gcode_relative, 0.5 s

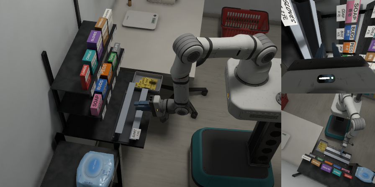R 601 147 110, 97 -10 -21, 21 -2 98, 26. Camera 487 1201 1446, 6 -65 -76, -100 -9 0

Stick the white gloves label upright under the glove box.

G91 G1 X-54.5 Y77.3 Z-49.1 A0.6 B6.4 C-0.3 S25.6
